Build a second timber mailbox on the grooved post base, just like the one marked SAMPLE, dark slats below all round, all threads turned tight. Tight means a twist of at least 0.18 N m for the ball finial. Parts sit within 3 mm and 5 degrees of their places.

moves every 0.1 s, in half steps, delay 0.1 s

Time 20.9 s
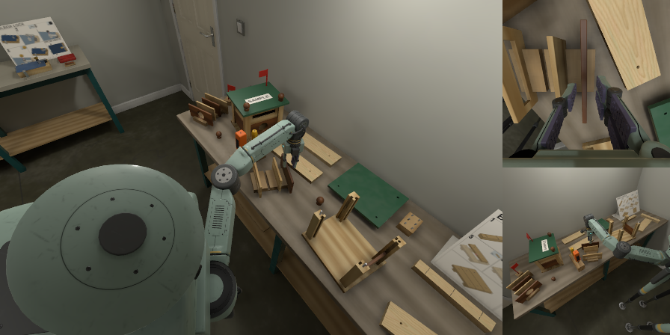C550 R544709430500600500599500516032e476666374

R496538496
R499532499
R501522499
hold
hold
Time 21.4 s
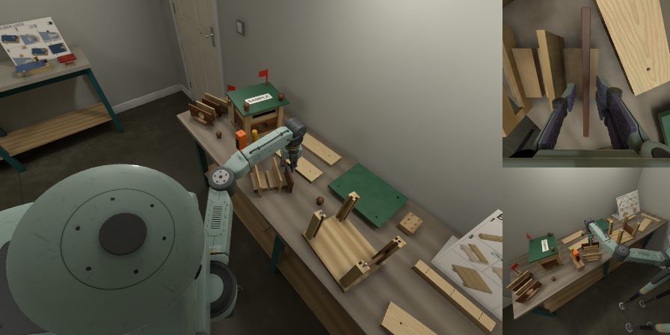C550 R544716430500600500599500516032e474670375

R500498500500500500477
hold
R500500500
hold
hold
hold
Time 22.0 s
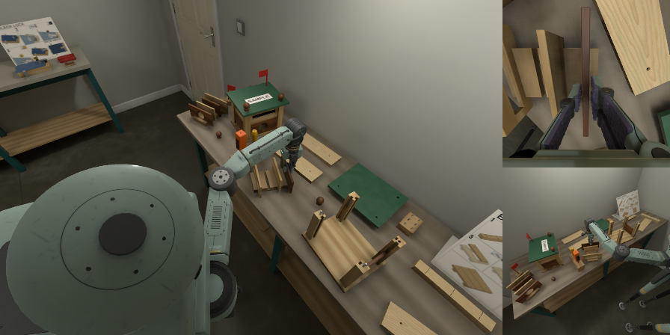C550 R544716430500600500599500516010e474670375

R500500500500500500497
hold
R500496500
R500474500
R503450497e510468493
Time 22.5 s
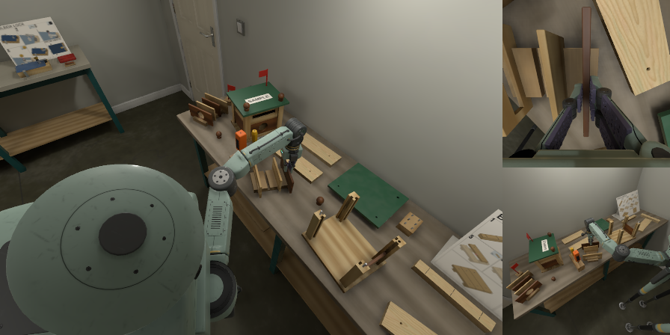C550 R544715430500600500599500516010e474670375

R518432478500498500500
R534426460500494500500
R548430443500494500500
R554436435500492500500e530464488
R557442432500492500500e533462485
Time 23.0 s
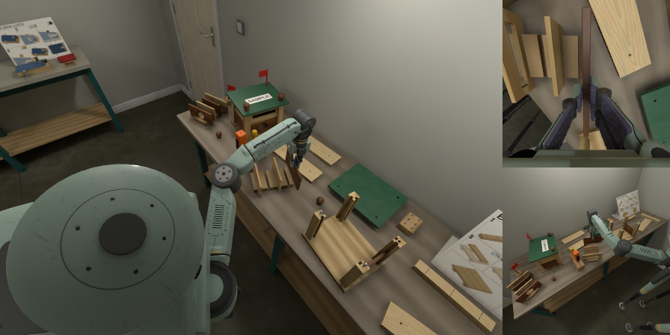C550 R552697420500600500598500520010e480659372

R557442432500492500500
R557442432500492500500
R557442432500492500500
R557442432499492501500e550466474
R558440431499492501500e555464470
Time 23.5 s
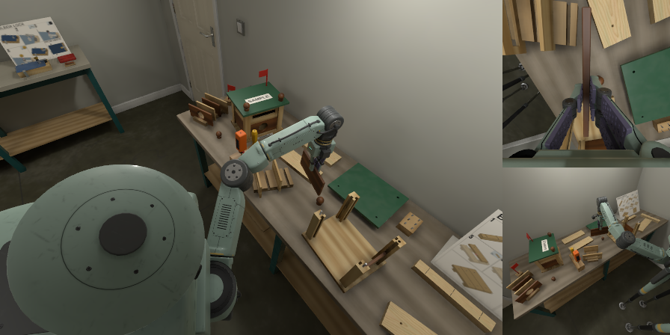C550 R568681401500600500596500528010e492650367

R557442432500492500500e553468469
R557444432500492500500e556474466
R558452431500492500500e558476465
R564464425500492500500e558478462
R567480423500492500500e555486462
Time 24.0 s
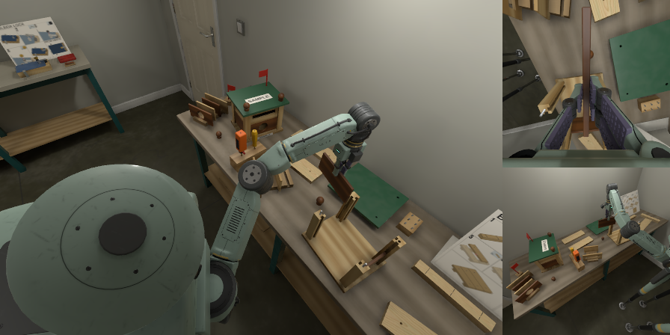C550 R584666382499600500594501535010e508643357

R569492418500490500500
R569498418501490499500
R569500418500490497500
R569500418499492499500
R564500423500492500500e559498446
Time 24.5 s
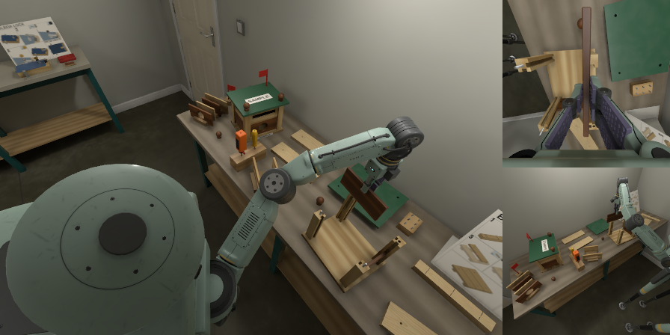C550 R603664360500600500590500544010e525643346

R548506443500494500500e541498459
R529510464501496499500
R513510485
hold
hold
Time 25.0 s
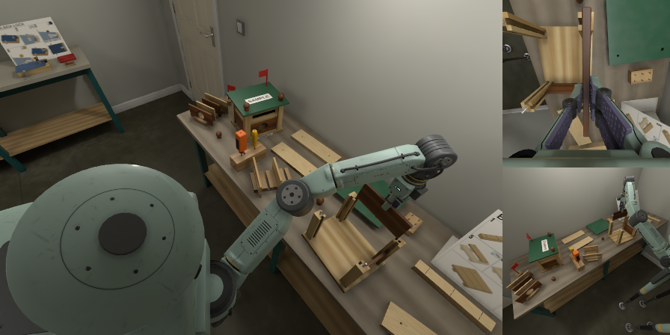C550 R612666348499600501588500547010e531643340

hold
hold
R499500501
R497502500504500502500
R499506499
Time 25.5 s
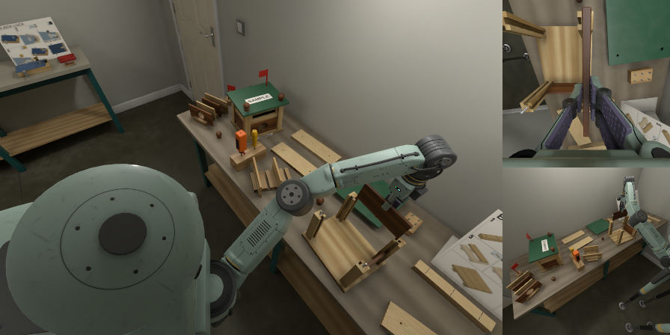C550 R612666349500600501588500547010e530643341

R500508497504500502500
R501508499503498503500
R501508499503500503500
R502506496
R500504497499500499500
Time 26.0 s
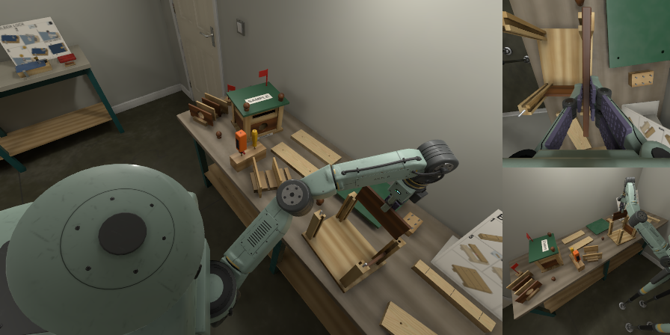C550 R612669348498600504588500547010e531643340

R500504500
R498504504496500498500
R498504504494500497500
R498502504494500497500
R497502503
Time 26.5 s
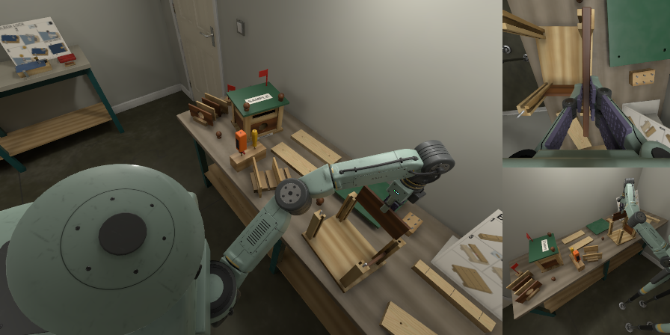C550 R612670348500600501588500547010e530645343

hold
hold
hold
R500520500
R500544500
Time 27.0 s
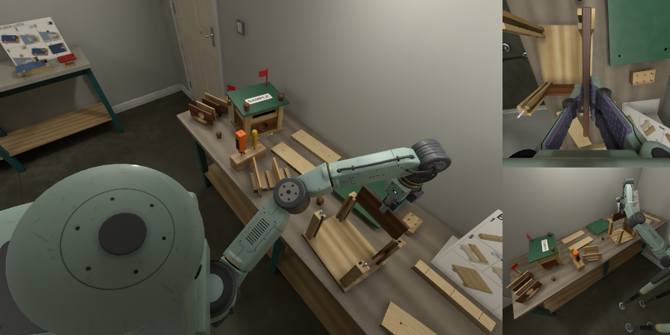C550 R612672348500600500588500547010e529645344

R501568501e482526531
R500578500e482530533
R500582500e484536532
R500586500e485538531
R500586500e487538527
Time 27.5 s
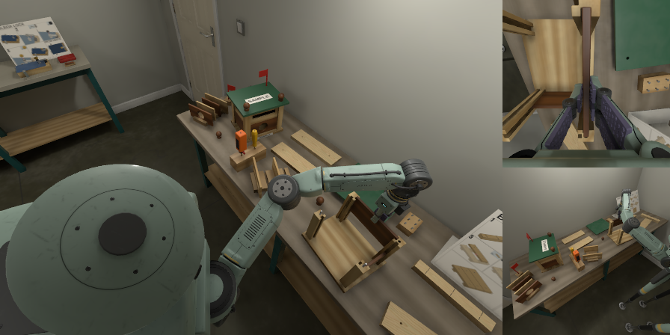C550 R612693348500600500588500547010e525654353

R500584500e491538522
R500574500e492534518
R500562500e493530515
R500542500e493520510
R500526500
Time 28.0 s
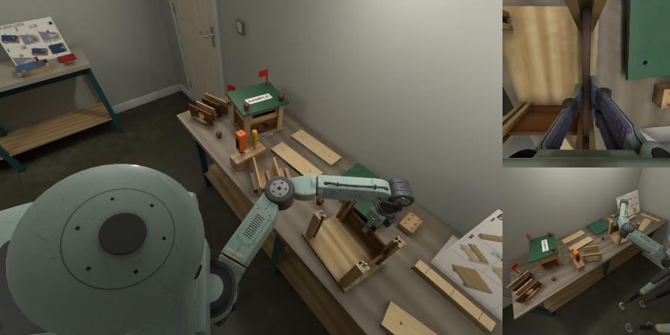C550 R612712348500600500588500547010e523663358

R500512500
hold
hold
R500502500500500500522
hold
hold
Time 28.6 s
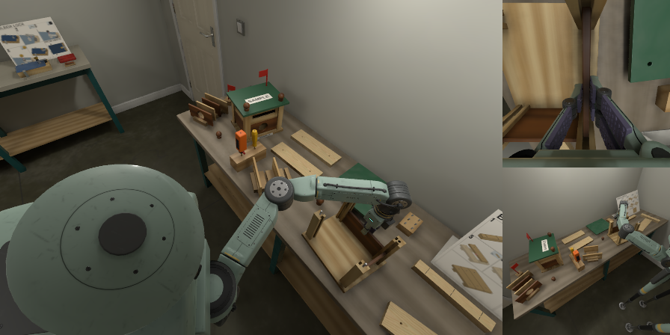C550 R612713348500600500588500547014e523664358

hold
hold
hold
R500486500
R500460500
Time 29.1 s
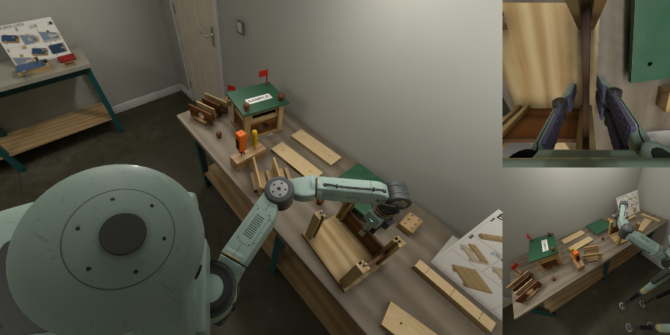C550 R612713348500600500588500547032e523663358

R499432501
R494410505e500456483
R488400511e496450482
R483396516500502500500e493452481
R467416532500504500500e479462495
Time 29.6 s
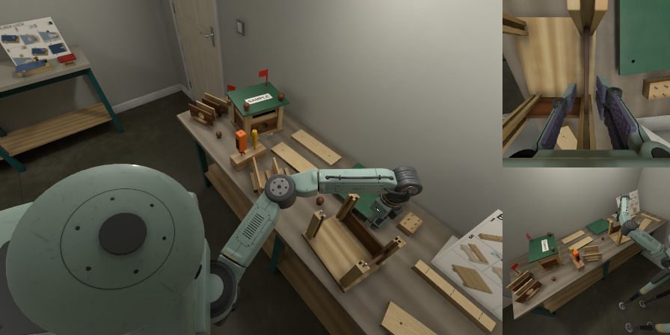C550 R610691350500600500588500547032e522652353

R446450554500506500500e454478519
R429476570500508500500e437490535
R424492574500510500500e430498539
R423500573499510501500e430502536
R423502573500510503500e431504532
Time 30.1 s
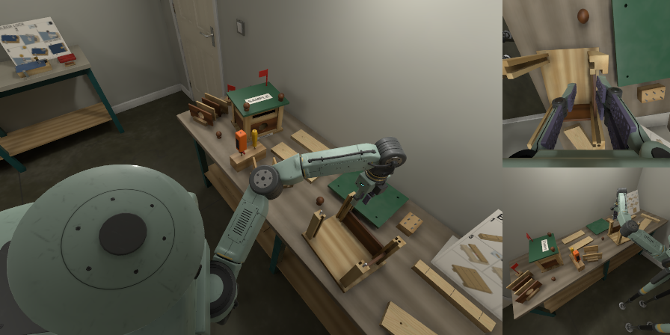C550 R593681367501600500591499540032e505649362

R423504576500510503500e431506526
R421504577500508500500
R422512574500508500500
R426524570500510503500
R429536570500510503500e440520518
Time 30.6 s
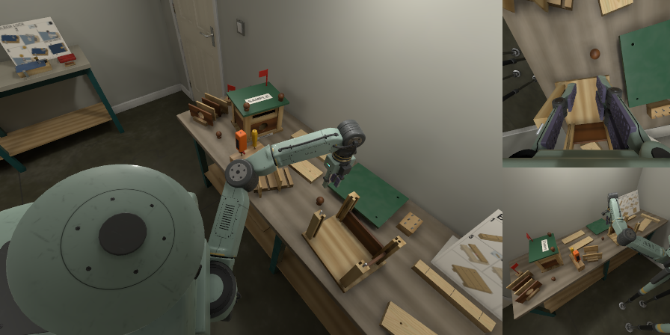C550 R572683387501600500595499532032e487653369

R429540570500508500500e437520515
R427540569500508500500e442524514
R429542567500508500500e449526513
R429544570501508501500e450526509
R429542567501508501500e455524507
